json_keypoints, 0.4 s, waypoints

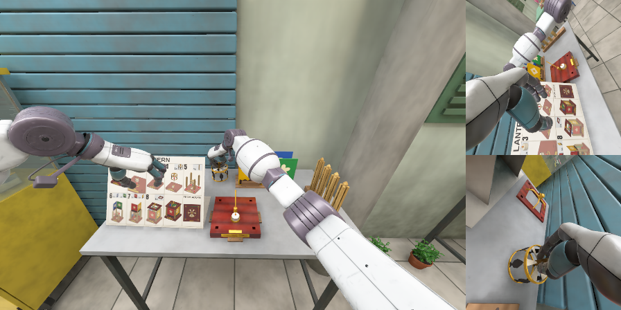R 1016 80 102, 40 -12 -91, 27 96 -1, 6, tips 22 45 153, 34 72 154, 9 72 155. L 642 287 271, 37 14 -92, -36 93 0, 50, tips 21 -23 153, 34 -93 155, 9 -94 155. Base. Head 0 29. Camera 242 0 588, 88 0 -48, 0 -100 0
{"right": {"points": [968.4, 94.4, 211.0, 1012.7, 67.1, 102.0, 1019.9, 92.6, 101.8], "thumb": [21.6, 45.0, 153.1], "index": [33.8, 71.8, 154.4], "middle": [9.3, 72.0, 154.5]}, "left": {"points": [596.9, 270.4, 380.9, 629.0, 320.2, 270.8, 654.4, 254.7, 271.0], "thumb": [21.4, -22.5, 153.5], "index": [33.9, -92.8, 154.6], "middle": [8.9, -93.6, 155.0]}, "base": [0.0, 0.0, 0.000], "head": [0.001, 0.498]}

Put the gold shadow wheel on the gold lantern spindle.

{"right": {"points": [869.8, 61.5, 316.7, 915.5, 39.2, 207.6, 920.1, 58.6, 207.4], "thumb": [22.2, 56.4, 149.8], "index": [32.5, 66.7, 152.6], "middle": [8.8, 65.7, 151.7]}, "left": {"points": [596.5, 270.3, 381.2, 628.5, 320.2, 271.1, 654.1, 254.4, 271.3], "thumb": [21.8, -22.0, 153.5]}, "base": [0.1, 0.2, 0.000]}
